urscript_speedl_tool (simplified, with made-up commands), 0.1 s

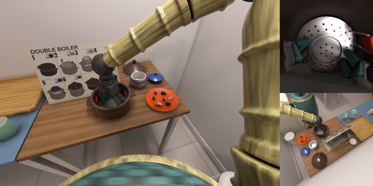R -148 436 374, -1 100 0, 86 0 -51, 102. Head -1 44. Camera 465, 0 69 72, 100 0 0

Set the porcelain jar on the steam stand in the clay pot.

speedl(in_tool([0.002, 0.000, -0.115, 0.00, 0.00, 0.00]), a=5)
rq_move(22)
set_head([0.00, 0.00])
